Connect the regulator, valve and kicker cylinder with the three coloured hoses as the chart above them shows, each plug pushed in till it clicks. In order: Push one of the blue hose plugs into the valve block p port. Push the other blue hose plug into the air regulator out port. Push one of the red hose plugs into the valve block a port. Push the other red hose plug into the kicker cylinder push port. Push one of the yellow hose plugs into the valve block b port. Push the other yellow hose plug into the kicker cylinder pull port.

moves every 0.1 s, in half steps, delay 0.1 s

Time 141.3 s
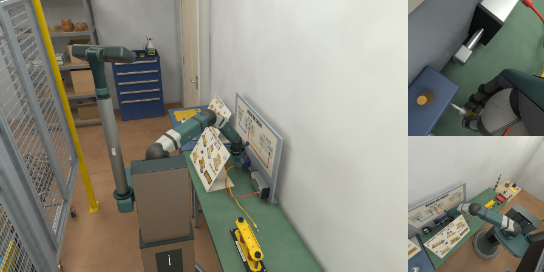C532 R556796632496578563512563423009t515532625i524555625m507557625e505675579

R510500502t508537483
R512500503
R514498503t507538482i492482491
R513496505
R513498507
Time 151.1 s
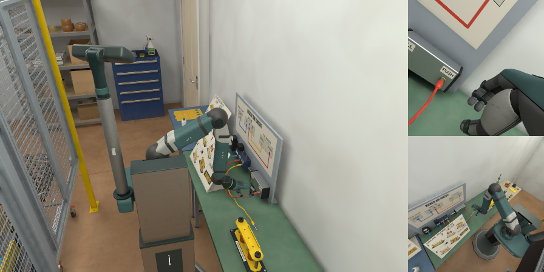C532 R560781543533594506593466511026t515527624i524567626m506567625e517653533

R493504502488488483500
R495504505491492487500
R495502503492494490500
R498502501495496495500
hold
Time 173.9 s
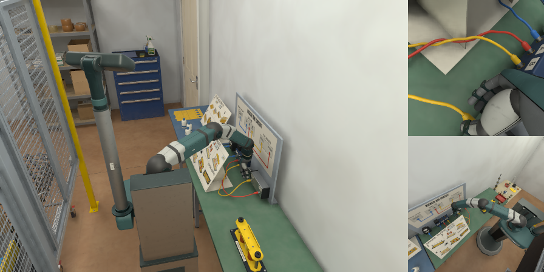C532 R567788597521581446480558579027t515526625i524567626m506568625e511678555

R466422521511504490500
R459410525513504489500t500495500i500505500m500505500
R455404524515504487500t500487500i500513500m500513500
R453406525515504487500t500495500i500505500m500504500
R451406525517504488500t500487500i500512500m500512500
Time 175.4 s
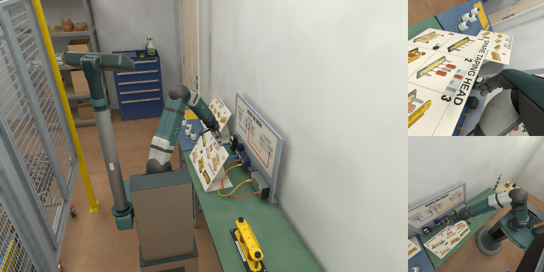C532 R521738621547588499492506600096t515488623i524606624m507606625e472625540

R423574530511486497500
R428582526507486498500
R433586523504486499500
R438590520502488500500
R441590521502488500500
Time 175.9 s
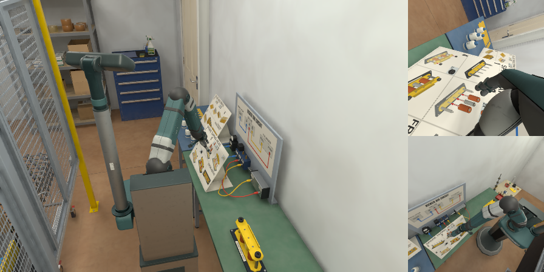C532 R503759628547587510481500598096t515488623i524606624m507606625e471635554

R442590519502488500500
R442592519500488500500
R444592517498488500500
R444592517498488500500
R449590516498488501500
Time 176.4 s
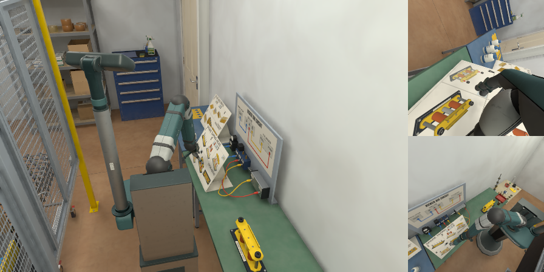C532 R489783633546588514470501595096t515488623i524606624m507606625e469652569

R453586515498490501500
R460576513498492501500
R469564511498494500500
R479550509498496500500
R488538505
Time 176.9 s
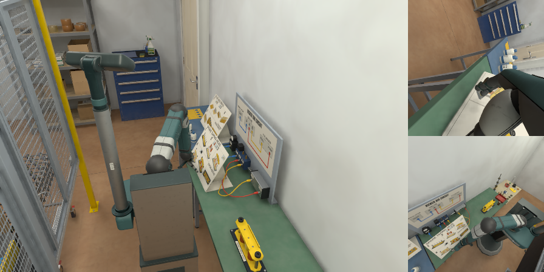C532 R481801636545588515464503593096t515488623i524606624m507606625e465668577

R493522502500498500500
hold
R498500501500500500500
hold
hold
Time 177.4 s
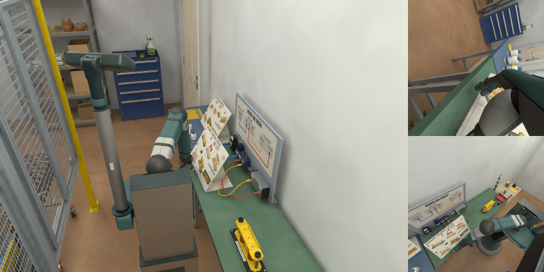C532 R480804636545588515463503593096t515488623i524606624m507606625e465671578

R511500505500502500500
R522500510500504500500
R535500517500506500500
R546498524500508500500
R551500527500510502500
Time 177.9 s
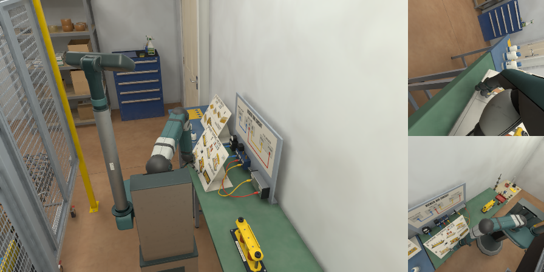C532 R486804640545588513467503594096t515488623i524606624m507607625e468672578

R553502527500510502500
R552502525500508500500
R546502524500508500500
R535502519t498502501m499500501
R519502513502502500500t497503501
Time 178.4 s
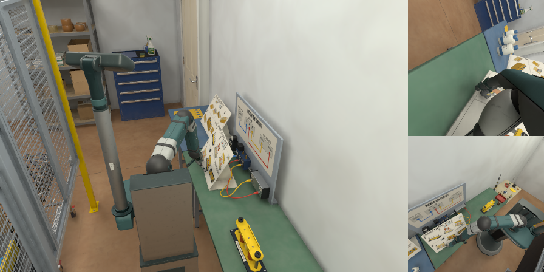C532 R499804645545589509474504597096t518485622i524606624m507606625e474675577

R502502507t496504501
R493502502502500500500
R487502501500500502500t495505501
R485500501
R487500501t497505501
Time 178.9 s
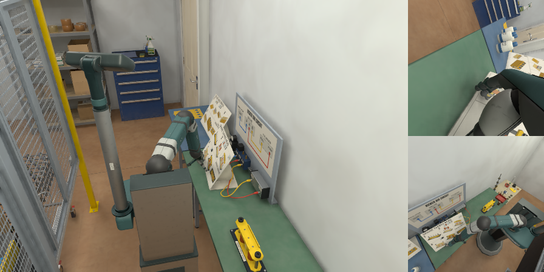C532 R498804646544589508475503597096t514488623i524606624m506606626e474676577

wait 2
Rt499501500
Rt500501500
R496500501
R488500499502498500500
R480498497t501500500
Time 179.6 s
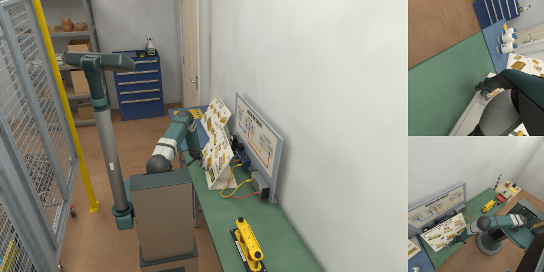C532 R497804646544589509475503597096t514490623i524606624m506606626e473675577

R468488494502494499500t501500499
R459474492505492497500t501501499
R454452493507490496500t500502500
R456434493509490496500t500499501
R462422497511492497500t500497501
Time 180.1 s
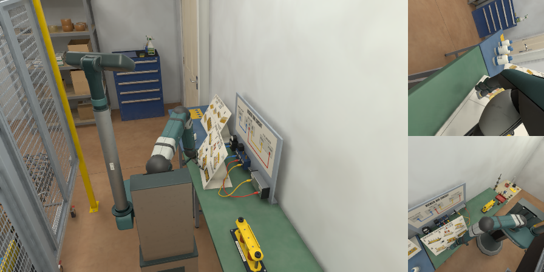C532 R487795644546587517468498595096t515491623i524606624m506606626e468666576

R467424498513494497500
R475432500511494497500
R482442500509494496500
R485456501507496498500
R490468500505498497500
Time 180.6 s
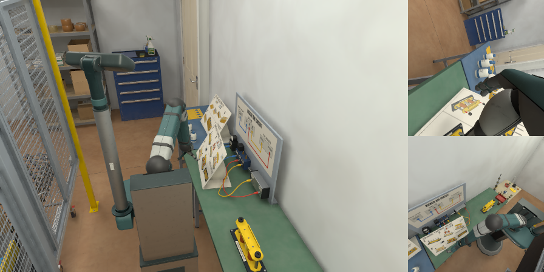C532 R481778644547584527463491592096t515488623i524606624m506606626e463653571

hold
R500496500
R500500500500500500500
hold
R500502500
R501512502497502503500
R501526502494506507500
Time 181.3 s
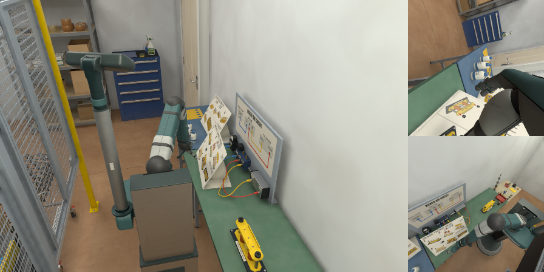C532 R480776644547583529462490592096t515488623i524606624m506606626e463652570

R503544505489508512500
R504558507486510513500
R506572508484514517500
R508578508484516517500
R512574509486514513500
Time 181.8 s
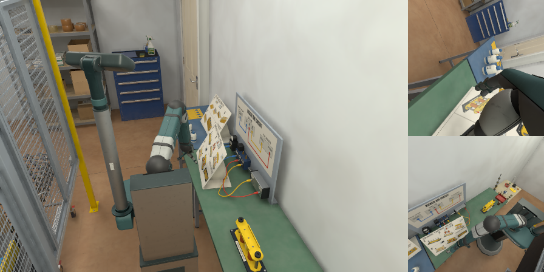C532 R481791645539591514472497596096t515488623i524606624m506606626e465664576

R517562508489510510500
R517546506495508505500
R515530506
R507516504500502500500
R502506500
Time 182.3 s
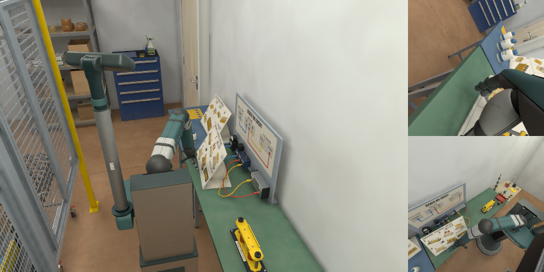C532 R485804647534594506479502598096t515488623i524606624m506606626e468674579

hold
hold
R508498500
R518498500500500498500
R529500499501500496500
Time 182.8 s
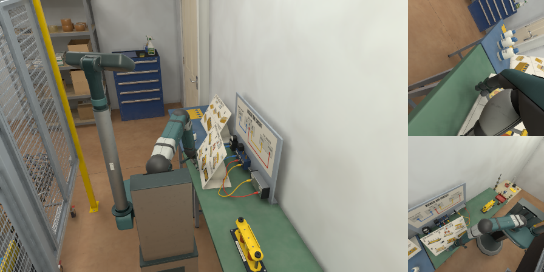C532 R487804647535594506480502598096t515488623i524606624m506606626e469674578

R536500495501500494500
R540500489501500494500
R541502485502500492500m500499500
R541502485502500492500m500499499
R539502485499500494500
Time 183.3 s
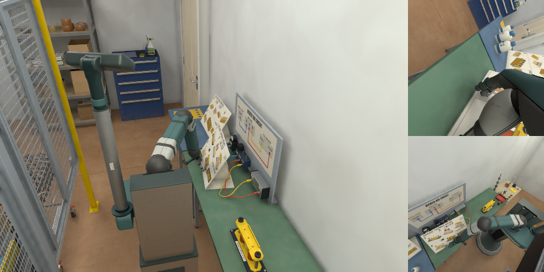C532 R497804644540591507480502598096t516488623i524606624m507607625e474674577

R530502489499500496500t498500500
R520502493501500496500
R507502496500500498500
R497502495t498499500m499499501
R491502496500500502500
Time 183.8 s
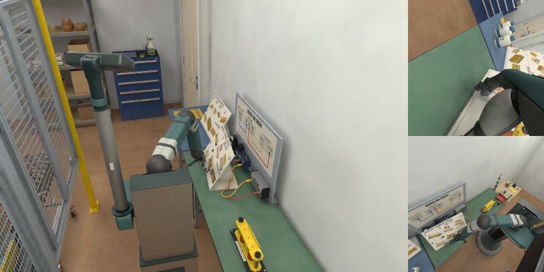C532 R501804643542590507480502598096t515488623i524606624m507607625e476675577

R488500497
R488498499500500502500
R490500500
R490500498500500502500
R488500497t501500500
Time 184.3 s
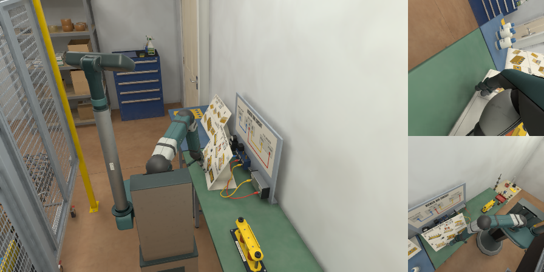C532 R498804642541591506480502598096t514487623i524606624m506606625e474674577

R488498497
R490500498500500502500
R490500498
R490500498
R490500498500500502500
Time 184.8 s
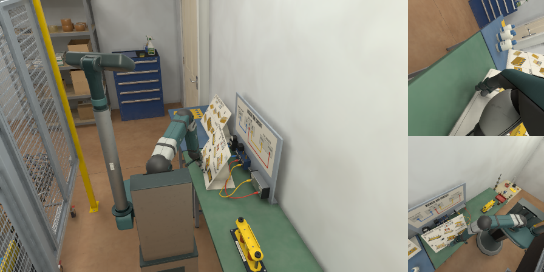C532 R495804641540592506480502598096t515488623i524606624m506606625e473673577

R490500498
R488500497
R488500497500500502500
R488500497
R490500498
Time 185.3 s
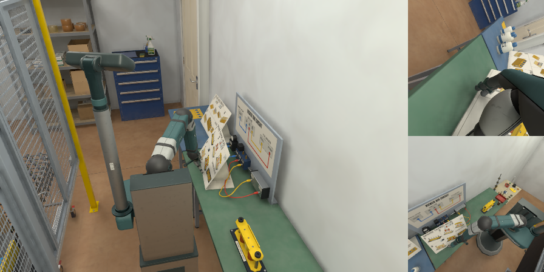C532 R492804640538592506480502598096t515488623i524606624m506606625e472672577

hold
hold
hold
R493498496500500500500
R483496494502498500500
R469488492502494499500
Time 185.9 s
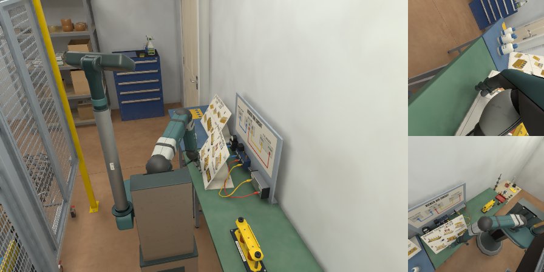C532 R490804640538592507479502598096t515488623i524606624m506606625e471672577

R461476492504492499500
R456454493507492498500
R456436493509490496500
R460424494512490495500
R468422496514492495500
